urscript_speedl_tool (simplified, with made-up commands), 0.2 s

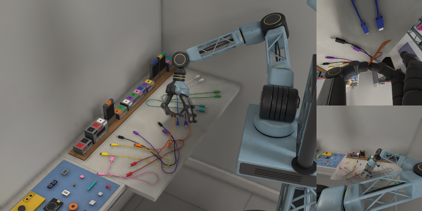R 58 1380 1693, -12 79 -60, 91 -15 -38, 0, tips 0 -12 157, 30 94 176, 0 6 159, -30 94 176. Base. Camera 2290, -1 61 79, 100 2 0

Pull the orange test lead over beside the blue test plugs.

speedl(in_tool([0.080, -0.013, 0.028, 0.00, 0.00, 0.00]), a=5)
rq_move(255)
set_thumb([0.000, 0.000, 0.000])
set_index([0.000, 0.000, 0.000])
set_middle([0.000, 0.000, 0.000])
set_ring([0.000, 0.000, 0.000])
set_base([0.000, 0.000, 0.00])
